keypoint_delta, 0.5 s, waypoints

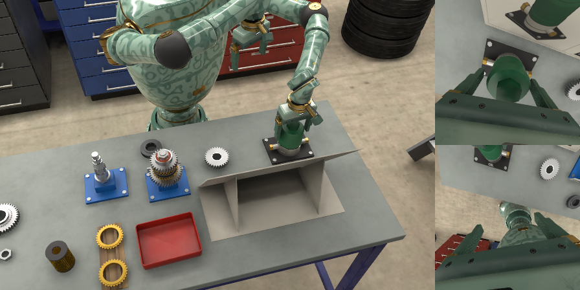R 106 831 1020, 0 100 0, -75 0 -66, 110. L 253 1014 878, 0 100 0, -95 0 -33, 96. Base. Camera 1105, 1 78 63, 100 -1 0

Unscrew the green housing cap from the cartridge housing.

R500500500 L500502499530499624468500378 B500500500
